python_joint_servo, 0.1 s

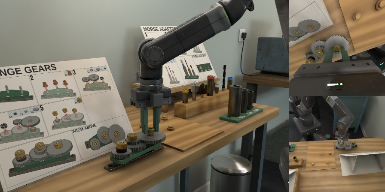R joints -19 39 81 0 61 -113, 574 108 66, 0 0 -100, -74 -67 0, 27. Torso joints 391. Camera 374 917 365, 25 -94 -23, -97 -26 0
arm.servo_j([-0.329, 0.675, 1.405, 0.003, 1.058, -1.975])
arm.gripper.move(0.027)
torso.move(0.391)

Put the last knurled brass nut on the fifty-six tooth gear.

arm.servo_j([-0.330, 0.678, 1.407, 0.001, 1.054, -1.511])
arm.gripper.move(0.014)
